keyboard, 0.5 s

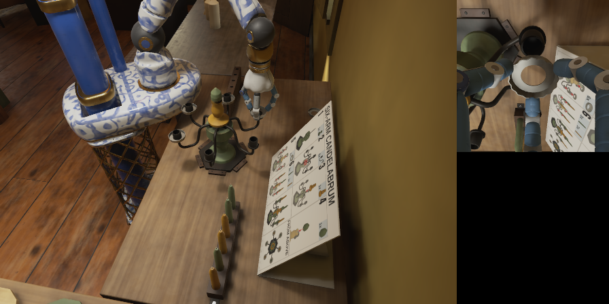R 63 601 751, 0 100 0, 76 0 -65, 47, tips 0 -31 146, 27 17 146, -27 15 146. Base. Camera 1551, -4 72 69, 100 5 0

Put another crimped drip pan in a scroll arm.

> d4 f8 w26 j1 x15 middle 1 1 -1
